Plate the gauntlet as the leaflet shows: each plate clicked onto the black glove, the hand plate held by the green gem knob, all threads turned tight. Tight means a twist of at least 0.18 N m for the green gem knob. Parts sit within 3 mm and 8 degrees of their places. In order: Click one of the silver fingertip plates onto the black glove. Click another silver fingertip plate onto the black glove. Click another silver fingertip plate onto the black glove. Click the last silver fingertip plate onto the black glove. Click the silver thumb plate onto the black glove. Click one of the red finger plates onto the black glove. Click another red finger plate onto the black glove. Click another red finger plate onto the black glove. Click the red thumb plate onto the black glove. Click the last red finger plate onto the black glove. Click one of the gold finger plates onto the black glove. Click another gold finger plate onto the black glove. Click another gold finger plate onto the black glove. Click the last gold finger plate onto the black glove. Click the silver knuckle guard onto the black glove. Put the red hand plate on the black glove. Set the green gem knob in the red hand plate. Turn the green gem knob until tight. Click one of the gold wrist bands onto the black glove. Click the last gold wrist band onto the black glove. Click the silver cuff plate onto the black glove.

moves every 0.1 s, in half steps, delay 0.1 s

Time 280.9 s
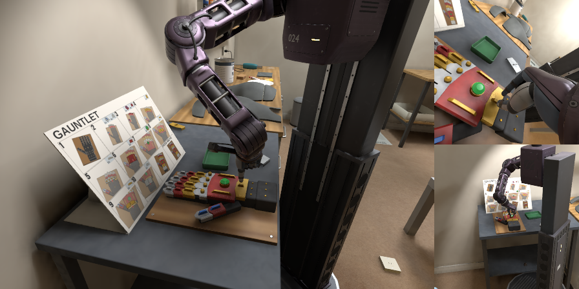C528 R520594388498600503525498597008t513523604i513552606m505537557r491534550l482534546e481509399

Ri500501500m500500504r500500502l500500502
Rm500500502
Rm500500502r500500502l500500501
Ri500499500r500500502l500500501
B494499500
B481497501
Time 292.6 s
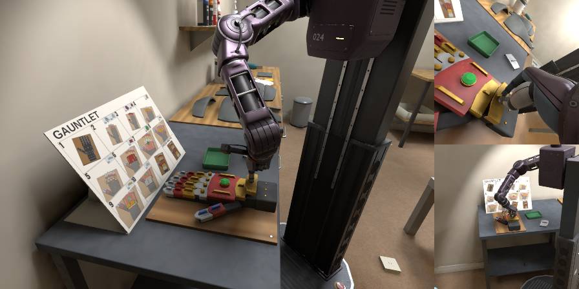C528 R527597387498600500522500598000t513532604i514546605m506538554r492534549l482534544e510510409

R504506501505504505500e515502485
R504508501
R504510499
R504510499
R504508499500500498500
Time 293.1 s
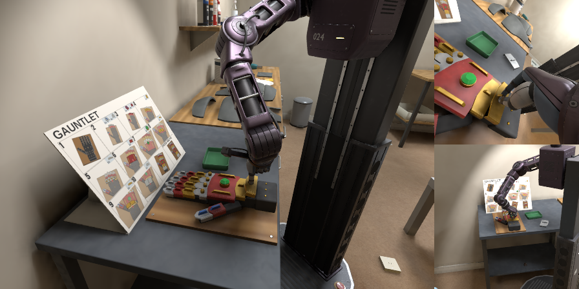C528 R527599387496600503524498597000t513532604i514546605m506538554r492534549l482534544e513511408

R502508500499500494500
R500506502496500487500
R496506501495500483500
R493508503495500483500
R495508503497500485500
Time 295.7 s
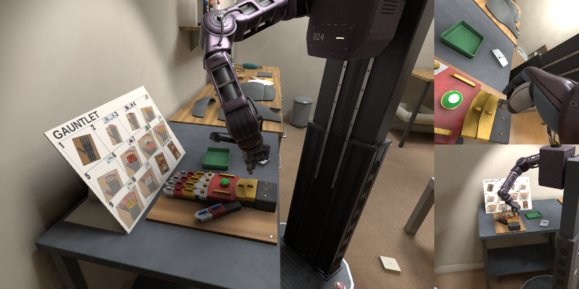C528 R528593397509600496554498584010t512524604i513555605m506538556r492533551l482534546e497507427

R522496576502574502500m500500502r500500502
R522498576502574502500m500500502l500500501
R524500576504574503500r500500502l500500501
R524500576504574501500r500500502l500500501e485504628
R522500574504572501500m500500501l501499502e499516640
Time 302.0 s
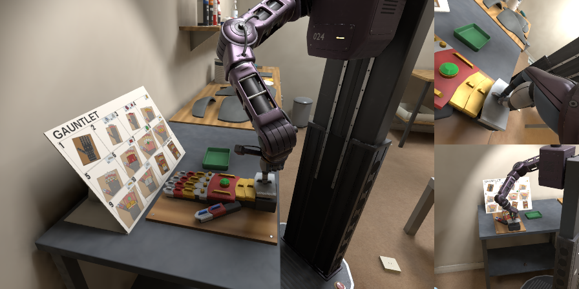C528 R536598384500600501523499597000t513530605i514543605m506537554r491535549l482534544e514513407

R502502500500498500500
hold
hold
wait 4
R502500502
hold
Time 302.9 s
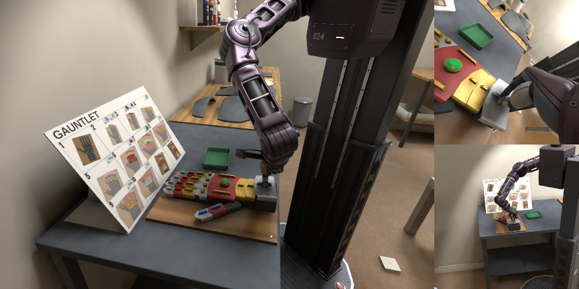C528 R536598384501600501522499598000t513530605i514543606m506537554r491535549l482534544e515513406

hold
hold
R502500502500506502500
R505504505500516502500e491512515
R505506505498520502500
R506510503
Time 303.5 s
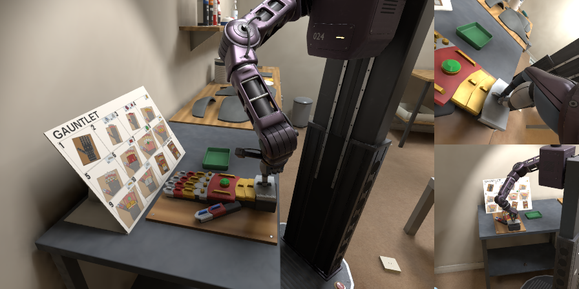C528 R536599385500600500527500596000t513530605i514543606m506537554r491535549l482534544e514513408

R502510500500504500500
R502512500
R502512500
R502512500
R500514500e507516504
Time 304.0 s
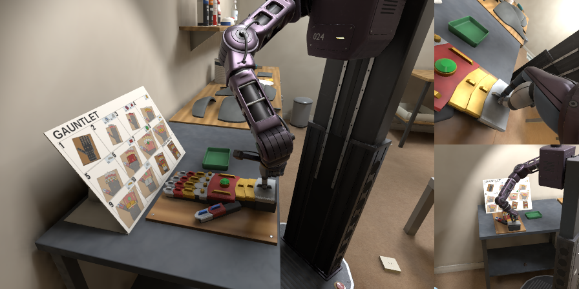C528 R536601385500600500532500595000t513530605i514543606m506537554r491535549l482534544e514516409

R500518500
R500522502
R502526502t501509497i502491497l500500499
R500500498500500500500
R500500502
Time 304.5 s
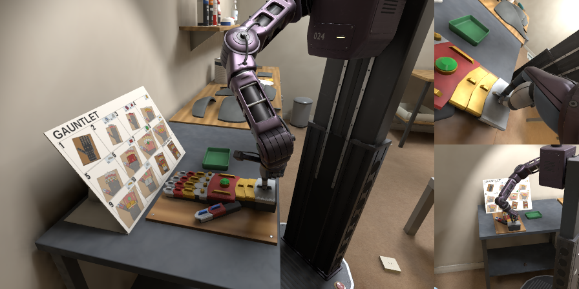C528 R537602385499600499532501595000t513531605i515544606m506537554r491535548l482534544e515517409

hold
hold
hold
hold
R500500502t501508498i500493498
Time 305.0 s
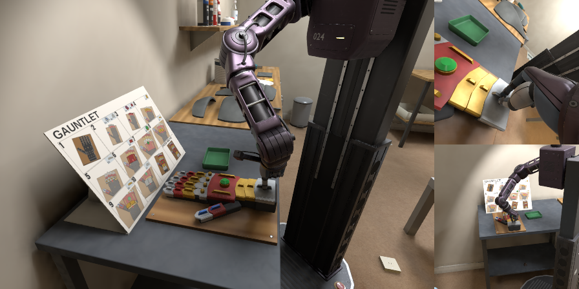C528 R536602385499600499532501595000t512530605i515543606m506537554r491535548l482534544e514517409

R502494502t501504499i500497499
R506470503t500499500i500501500
R513440505t500498500i500503501
R531416508t500496500i500507501e470440496
R552412514t500484500i499519500m500499504r500499503l500500502
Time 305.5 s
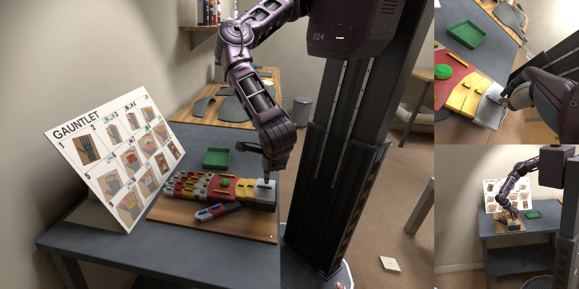C528 R539592386499600499532501595002t512527605i515547607m506537554r491535548l482534544e510510410

R575422521502500498500t500474500i499527499m500500505r500499504l500499503
R589438526t500473499i498530498m500500505r500499503e502482490
R595458527t500483499m499500504l501498503e512506490
R591472526r500500502e518518489
R575484521m500500502l501499502e520522490
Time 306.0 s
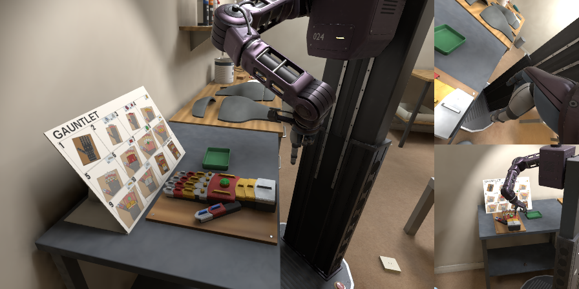C528 R559578392499600500532500595047t512498605i513580605m505536561r491534552l482532548e510505407

R558490515e520518490
R533494509r500500502e511512494
Rl500501501
hold
hold
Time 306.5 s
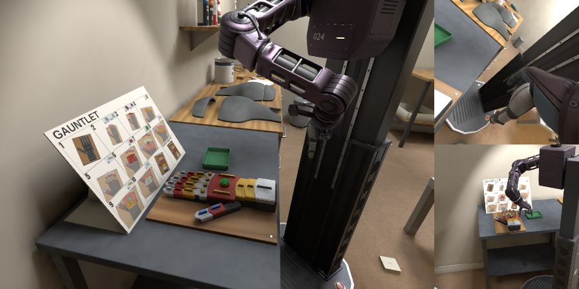C528 R566577394500600500532500595048t512498604i513581605m505537562r491534555l482532549e513508406

hold
hold
hold
hold
hold
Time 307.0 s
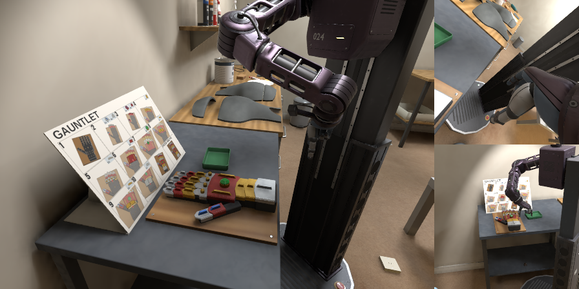C528 R566577394500600500532500595048t512498604i513581605m505537562r491534555l482533550e513508406

hold
hold
hold
hold
hold
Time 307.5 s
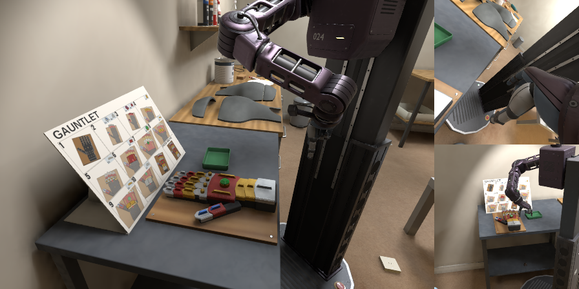C528 R566577394500600500532500595048t512498604i513581605m505537562r491534555l482533550e513508406

done
